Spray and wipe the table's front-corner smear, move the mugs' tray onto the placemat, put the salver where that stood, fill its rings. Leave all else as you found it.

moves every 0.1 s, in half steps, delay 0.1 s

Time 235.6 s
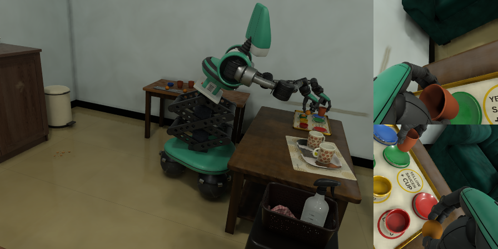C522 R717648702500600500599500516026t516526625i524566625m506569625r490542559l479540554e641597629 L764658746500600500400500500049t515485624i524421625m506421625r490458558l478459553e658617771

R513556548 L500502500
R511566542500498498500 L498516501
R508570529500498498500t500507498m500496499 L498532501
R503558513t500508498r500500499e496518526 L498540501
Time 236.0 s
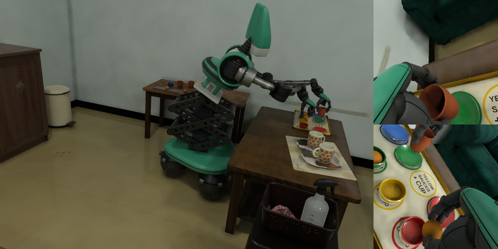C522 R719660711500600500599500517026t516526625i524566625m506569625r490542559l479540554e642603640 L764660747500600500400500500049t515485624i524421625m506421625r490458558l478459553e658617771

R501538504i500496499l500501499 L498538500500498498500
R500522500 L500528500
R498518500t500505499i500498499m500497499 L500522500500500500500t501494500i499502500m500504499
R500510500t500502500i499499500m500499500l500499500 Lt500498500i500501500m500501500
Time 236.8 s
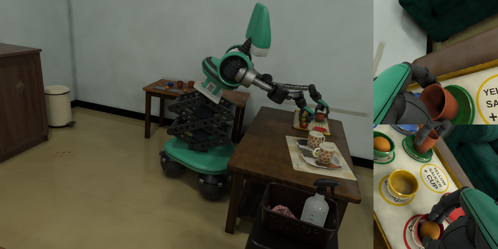C522 R720672713500600500598500517028t516525624i523567625m506570626r490542558l478540553e641607644 L763670747500600500400500500052t515487624i524420625m506420625r490458558l478459553e657619769

Rm500501500l501499504 Li500498500
Lr500500502l500500502
Rt499499500r500500502l500499504 Lt500502500i500498500m500498500r500500504
R500498500l500500502 L500498500t500506500i500494500m500494500r500501503l501503504
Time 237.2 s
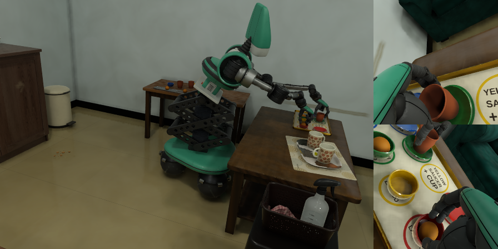C522 R720672713500600500598500517032t516524625i524570625m506571626r490542560l479539557e641607644 L763670747500600500400500500055t515488624i524418625m506418625r490458558l478459553e657619770

R500496500t499498500i500502500m500501500r500500502l500500502 L500496500r500500502l501502503
R500490500t500497500i500503500m500503500r500500502 Lr500500502l501501504
R500484500t500497500 Lr500500502
R500488502r500500502 Lr500500502l500500502
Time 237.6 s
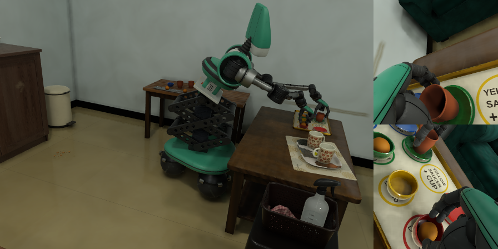C522 R720671713500600500598500517035t515522625i524572625m506572626r490542563l478539559e641606644 L763670747500600500400500500066t515494624i524413625m506413625r490459562l479461557e657619770

Lr500500502l500500501
Rr500499501 Ll500500501
Rr500499501
R500496500t500499500i500501500m500501500 L500494500r500501501
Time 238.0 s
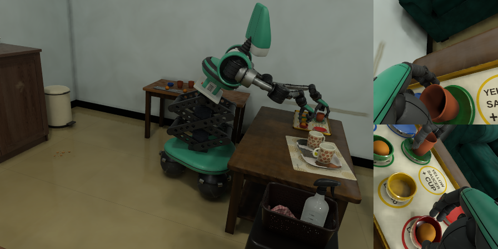C522 R720670713500600500598500517039t515520625i524574625m506574626r490541565l478539560e641606644 L763670747500600500400500500067t515494624i524412625m506412625r490459565l479461559e657619770

R499478498r500499501 L498474500
R499456496500498500500t500498500i500502500m500502500 L496446499r500501501
R500434490500494500500t500493500i500507500m500507500 L490418500500502500500
R500420482500488500500t500498500i500502500m500501500e509464463 L481402502500504500500
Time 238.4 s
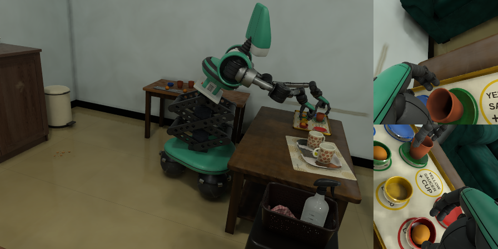C522 R720663712500600500598500519042t515519625i524575625m506576626r490540566l478539560e642604642 L763662747500600500400500500067t515494624i524412625m506412625r490460566l479461560e657618771

R501428461500484500500t500494500i500506500m500505500e502464447 L460406505500506500500e490498545
R501446445500484500500t500491500i500509500m500509500 L439420508
R501470443500486500500t500485500i500515500m500515500 L415450511500504502500
R501490451500490502500t500483500i500516500m500517500 L398480513500506502500
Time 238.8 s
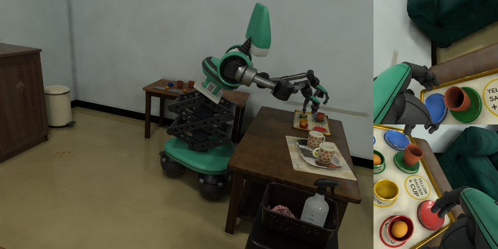C522 R720649703501600500596499529060t515510625i524585626m506585626r490540566l479539560e642598632 L753643748501600500400501503067t515494624i524412625m506412625r490460566l479461560e654619780

R501498471t501482499i500517499m500517499 L392498514500506502500
R500498492500498500500t501486498i500513498m500514499 L392500514500506502500
L390500513
R500500500m500503500 L390500515499504504500
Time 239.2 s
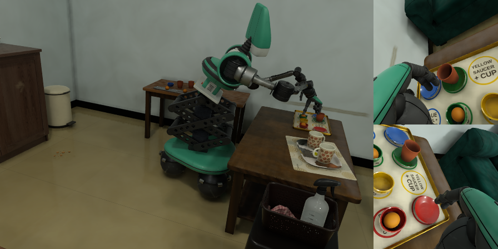C522 R720649698500600500594500533096t515489623i524605624m506605625r490540566l479539560e640598626 L729641752502600500400502507067t515494624i524412625m506412625r490460566l479461560e640626794

L390502515499506504500
L394502514500506502500
L411502512
L434500509500502502500
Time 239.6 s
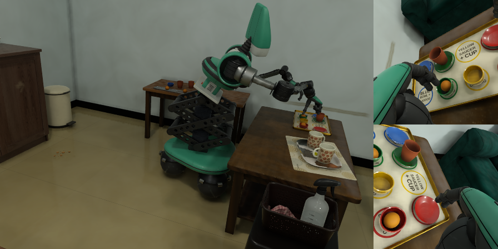C522 R720649698500600500595500533096t515487623i524606624m506606625r490540566l479539560e640598626 L706642755502600500401502510067t515494624i524412625m506412625r490460566l479461560e623627806

L464500504
hold
L498500501
L500500502
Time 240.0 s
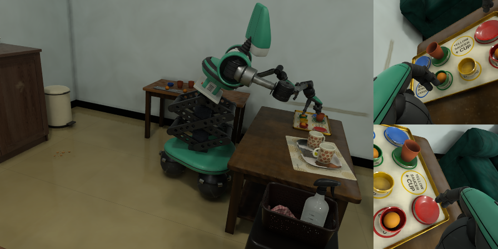C522 R720649698500600500595500533096t515487623i524606624m506606625r490540566l479539560e640598626 L700642756501600500401501511067t515494624i524412625m506412625r490460566l479461560e616627809

hold
B499501504
B498503510
B497505518
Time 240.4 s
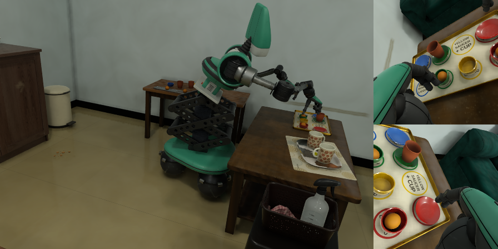C522 R720649699500600500594500533096t515487623i524606624m506606625r490540566l479539560e641598627 L699642757501600500401501510067t515494624i524412625m506412625r490460566l479461560e615627810

B496507525
B494509533
B493511539
B492513546
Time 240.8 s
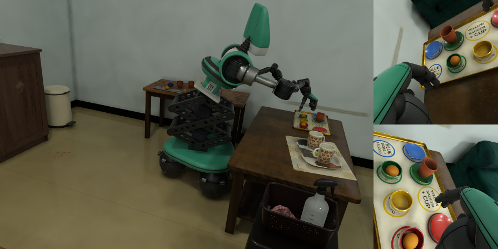C522 R719649718500600500591500541096t515487623i524606624m506606625r490540566l479539560e645598637 L694642774501600500400501502067t515494624i524412625m506412625r490460566l479461560e607627818

B491514552
B490515557
B489517562
B488518567
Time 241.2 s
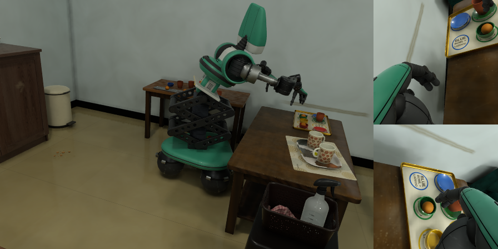C522 R713649752500600500583500556096t515487623i524606624m506606625r490540566l479539560e653598659 L679642803501600500401501485067t515494624i524412625m506412625r490460566l479461560e587627832

B487519572
B486520575
B485521578
B485522580
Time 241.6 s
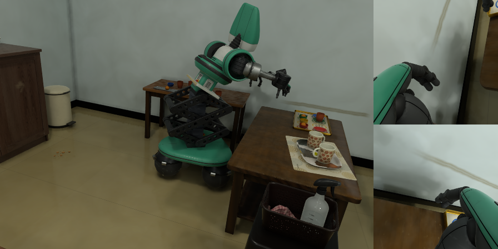C522 R696649797500600500569500573096t515487623i524606624m506606625r490540566l479539560e658598692 L651642839501600500407501464067t515494624i524412625m506412625r490460566l479461560e556627846

B485522582
B485522583
B484522583
B484522582
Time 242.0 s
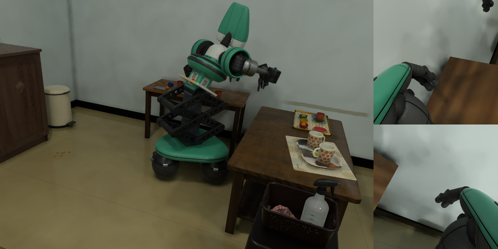C522 R665649842500600500548500587096t515487623i524606624m506606625r490540566l479539560e654598730 L611642871501600500419501442067t515494624i524412625m506412625r490460566l479461560e517627854

B485522581
B486521580
B486521578
B486520574
